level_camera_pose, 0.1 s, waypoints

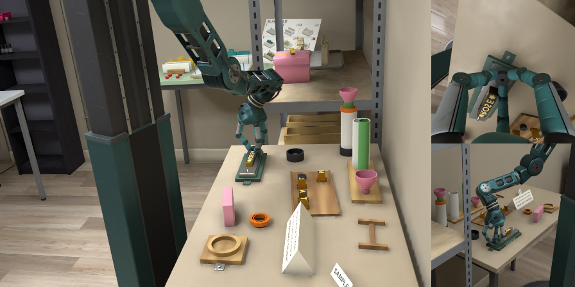R 75 602 1469, 0 100 -1, 96 0 -29, 20, tips 0 -19 151, 15 9 151, -16 9 151. Base. Camera 647, -4 36 93, 99 10 0
R519651617500600499596500471020t500500500i500500500m500500500 B500500500

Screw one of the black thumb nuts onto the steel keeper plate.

R518651617500600499584500445006t500511494i485491492m517490490
